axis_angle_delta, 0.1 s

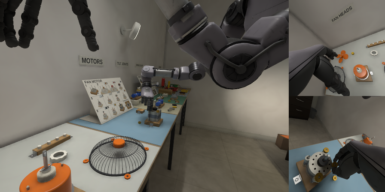R 389 -456 105, 1 -1 -100, -9 100 -1, 12, tips 14 34 124, 22 63 125, 5 59 124, -11 40 63, -27 38 57. L 603 157 395, 0 0 -100, -100 0 0, 96, tips 15 12 123, 26 -105 124, 5 -106 125, -16 -106 122, -40 -102 103. Base. Camera 468 399 360, -5 -98 -20, -100 4 5

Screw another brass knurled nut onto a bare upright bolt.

right position: -0.2 0.2 0.0; rotation: 0.02 0.01 -1.00 27.3; gripper: 0.0; thumb: 0.2 1.2 -0.4; index: -0.1 -0.7 -0.2; middle: 0.0 -0.5 -0.2; ring: 0.0 0.0 -0.3; little: 0.0 0.0 -0.2
left position: -0.1 0.0 0.0
base: 0.0 0.0 0.0
